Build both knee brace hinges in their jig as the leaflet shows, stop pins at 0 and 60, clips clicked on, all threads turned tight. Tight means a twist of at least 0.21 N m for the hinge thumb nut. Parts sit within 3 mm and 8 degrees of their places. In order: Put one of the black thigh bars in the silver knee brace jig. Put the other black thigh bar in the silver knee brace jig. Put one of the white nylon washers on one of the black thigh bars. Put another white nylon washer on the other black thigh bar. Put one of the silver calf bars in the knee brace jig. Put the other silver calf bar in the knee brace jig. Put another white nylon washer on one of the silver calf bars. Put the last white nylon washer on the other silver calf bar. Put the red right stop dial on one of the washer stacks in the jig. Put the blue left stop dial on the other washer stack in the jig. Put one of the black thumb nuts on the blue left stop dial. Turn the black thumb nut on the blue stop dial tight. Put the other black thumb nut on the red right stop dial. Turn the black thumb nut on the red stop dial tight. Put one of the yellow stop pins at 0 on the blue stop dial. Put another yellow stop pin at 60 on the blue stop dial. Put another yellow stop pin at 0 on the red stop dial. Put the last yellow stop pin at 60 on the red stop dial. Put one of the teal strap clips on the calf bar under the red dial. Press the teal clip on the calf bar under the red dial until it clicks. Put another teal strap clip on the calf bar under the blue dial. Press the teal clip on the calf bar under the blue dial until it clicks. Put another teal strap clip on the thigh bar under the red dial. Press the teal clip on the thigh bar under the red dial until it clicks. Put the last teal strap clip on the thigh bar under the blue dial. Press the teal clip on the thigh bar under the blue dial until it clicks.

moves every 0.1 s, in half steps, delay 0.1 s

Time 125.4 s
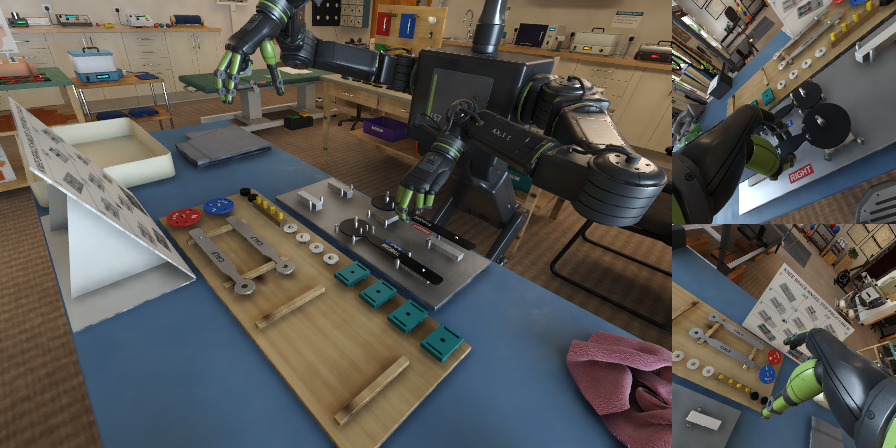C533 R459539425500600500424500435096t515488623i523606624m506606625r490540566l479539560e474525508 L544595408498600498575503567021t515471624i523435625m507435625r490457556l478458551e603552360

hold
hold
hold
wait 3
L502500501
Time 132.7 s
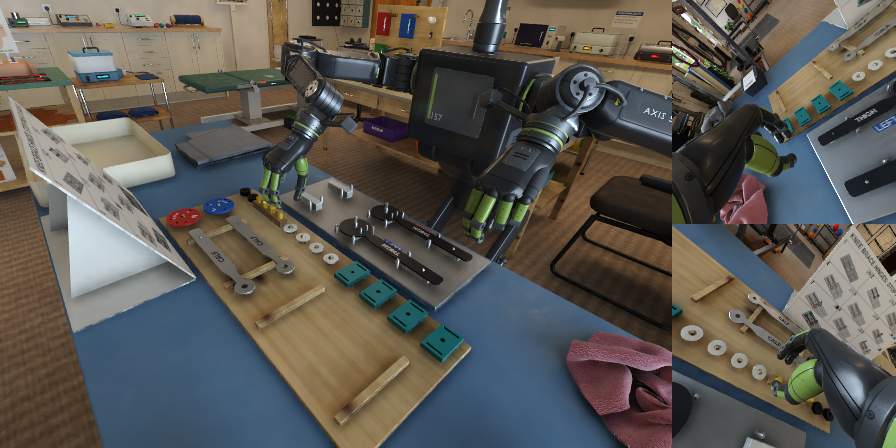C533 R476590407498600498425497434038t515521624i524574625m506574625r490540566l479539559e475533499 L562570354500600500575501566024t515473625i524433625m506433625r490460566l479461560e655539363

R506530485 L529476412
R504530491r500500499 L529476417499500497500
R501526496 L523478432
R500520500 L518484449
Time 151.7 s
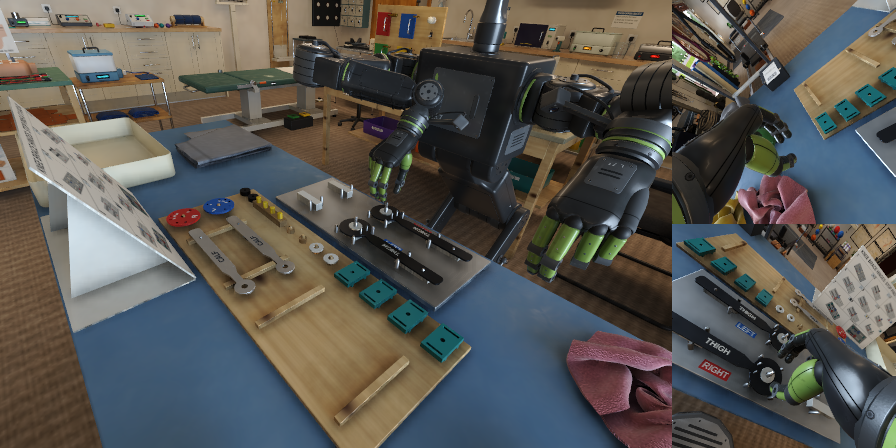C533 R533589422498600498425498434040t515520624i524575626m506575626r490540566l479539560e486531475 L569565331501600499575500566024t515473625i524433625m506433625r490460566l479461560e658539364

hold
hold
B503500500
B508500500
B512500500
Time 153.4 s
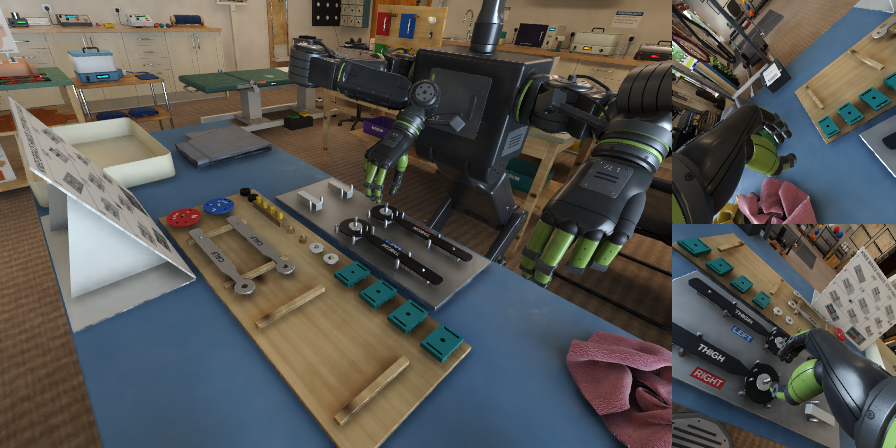C533 R529589419498600498425497434039t515520624i524575626m506575626r490540566l479539560e483531473 L566565329501600499575500566024t515473625i524433625m506433625r490460566l479461560e655539362

R452498479
R437498470
R422498462
R411498458
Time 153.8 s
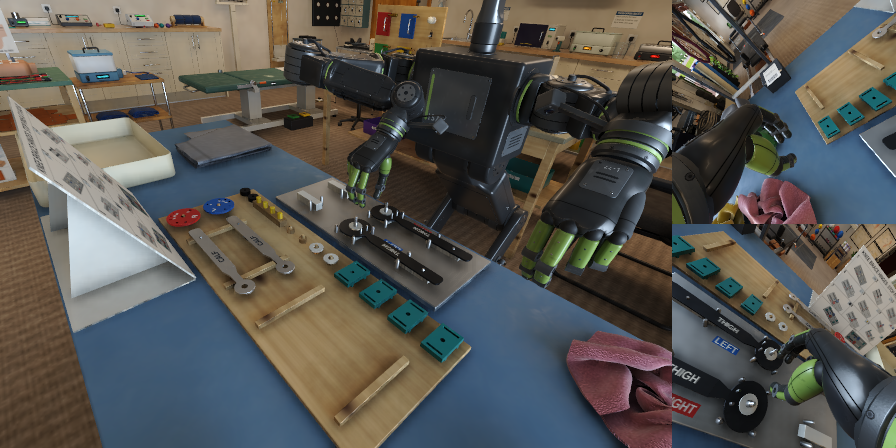C533 R516589413498600499425498434039t515520624i524574626m506574626r490540566l479539560e479531480 L566565329501600499575500566024t515473625i524433625m506433625r490460566l479461560e655539362

R406498456
R406498456
R408498456
R406498456
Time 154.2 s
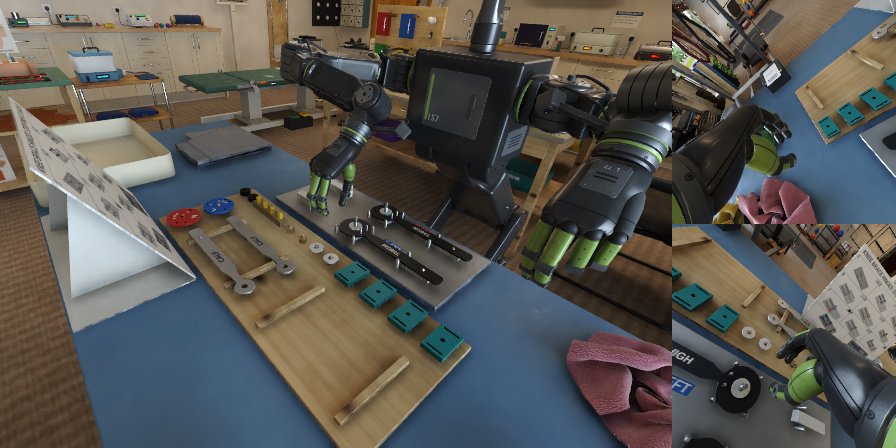C533 R495589403498600499425498434039t515520624i524574626m506574626r490540566l479539560e476532486 L566565329501600499575500566024t515473625i524433625m506433625r490460566l479461560e655539362

R406498454
R408498455
R408498455
R408500455
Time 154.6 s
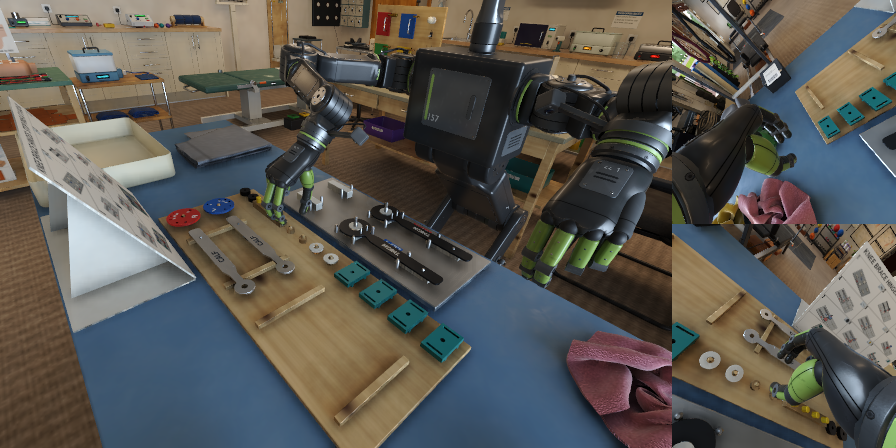C533 R475589393498600499425498434039t515520624i524574626m506574626r490540566l479539560e476533485 L566565329501600499575500566024t515473625i524433625m506433625r490460566l479461560e655539362

R408500455
R409502453
R412508456
R421516460
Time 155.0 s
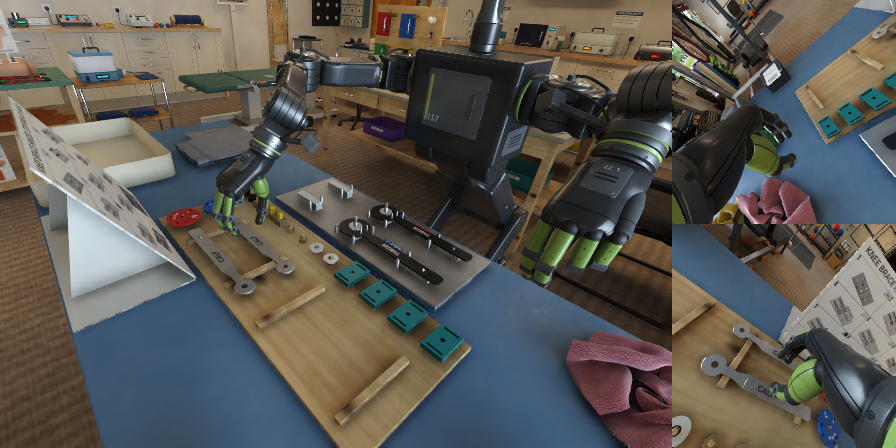C533 R454591383498600499425498434039t515520624i524574626m506574626r490540566l479539560e480536476 L566565329501600499575500566024t515473625i524433625m506433625r490460566l479461560e655539362

R445526471
R468536483
R486530492
R499518497
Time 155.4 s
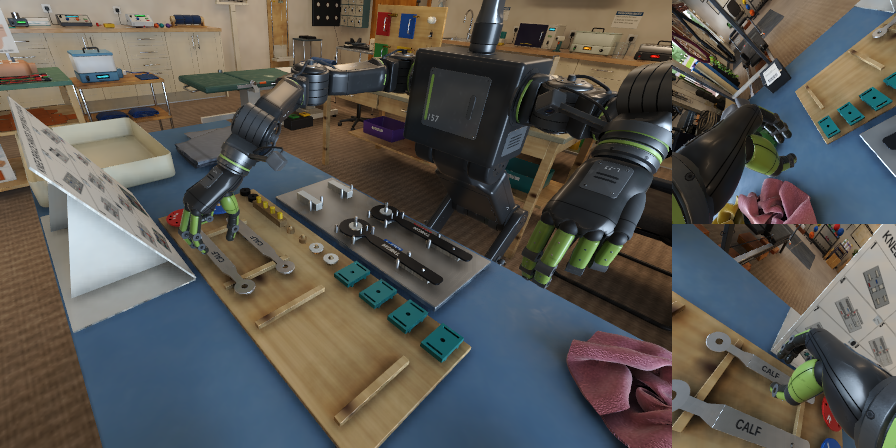C533 R445597378497600499425497434039t515520624i524574626m506574626r490540566l479539560e485542469 L566565329501600499575500566024t515473625i524433625m506433625r490460566l479461560e655539362

hold
R503502503
hold
hold
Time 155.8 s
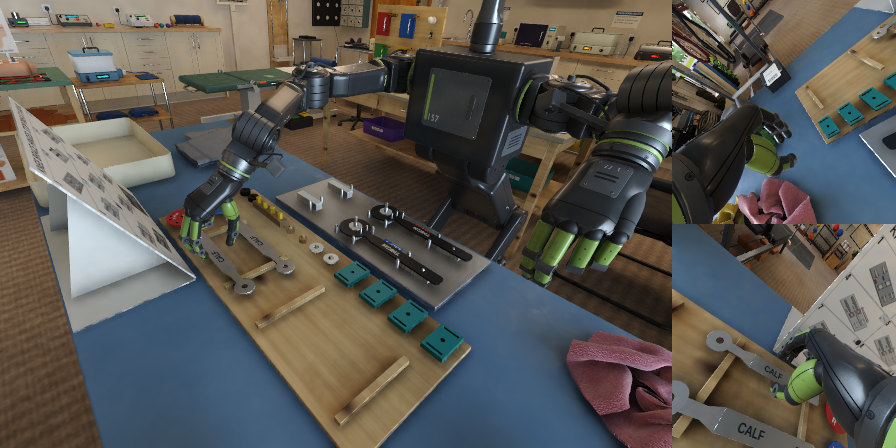C533 R445598378497600498425497434039t515520624i524574626m506574626r490540566l479539560e485542469 L566565329501600499575500566024t515473625i524433625m506433625r490460566l479461560e655539362

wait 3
R499506502
R497514501
R497518503
R499518504
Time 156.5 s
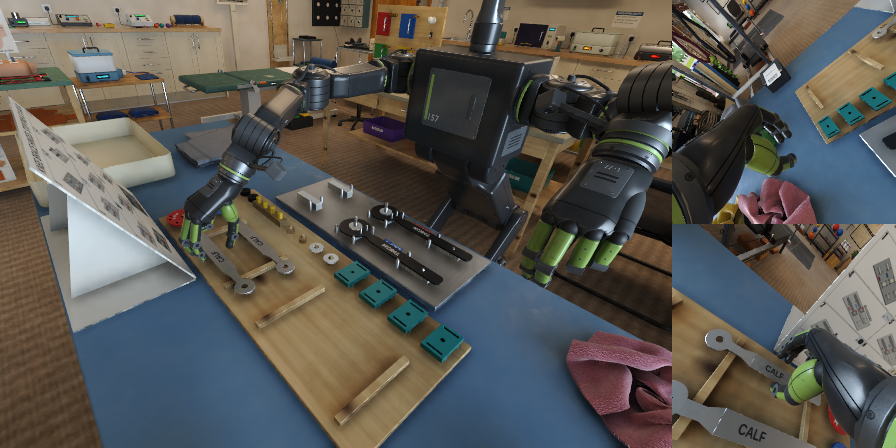C533 R445601378497600498425497434039t515520624i524574626m506574626r490540566l479539560e486544469 L566565329501600499575500566024t515473625i524433625m506433625r490460566l479461560e655539362

R501516503
R501510503
R501504503
hold
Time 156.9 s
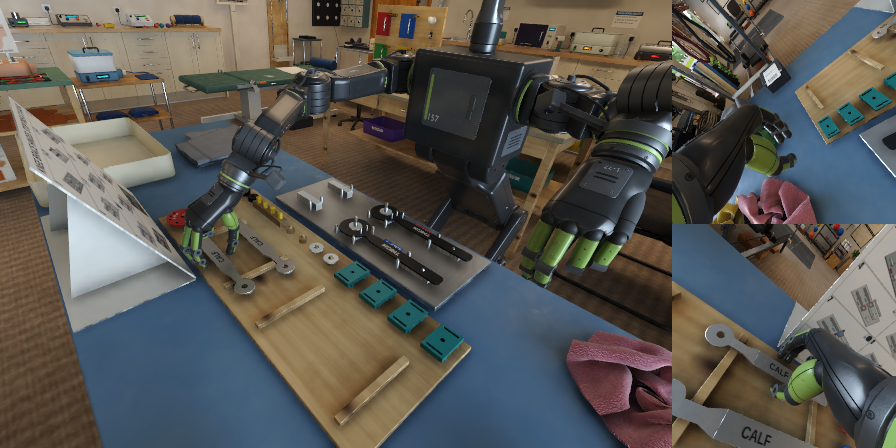C533 R445604378497600498425497434039t515520624i524574626m506574626r490540566l479539560e486545468 L566565329501600499575500566024t515473625i524433625m506433625r490460566l479461560e655539362

hold
Rt500506500i500493500m500493500
Rt500512500i500488500m500488500
Rt500503500i499497500m500498500
